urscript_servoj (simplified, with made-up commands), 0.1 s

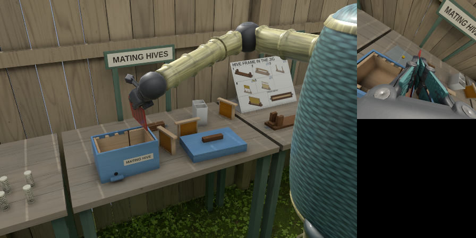R joints 91 11 79 104 35 99 96, 784 138 1130, 81 -21 -55, -13 -97 18, 2. Torso joints 791. Base. Camera -78 685 1553, 67 -60 -44, -67 -74 -2
servoj([1.5930, 0.1934, 1.3872, 1.8204, 0.6091, 1.7281, 1.6742])
rq_move(250)
set_torso([0.791])
set_base([0.000, 0.000, 0.0000])

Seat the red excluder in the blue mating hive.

servoj([1.5591, 0.1810, 1.4586, 1.7670, 0.6777, 1.7415, 1.7336])
rq_move(255)
set_base([0.000, 0.000, -0.0003])
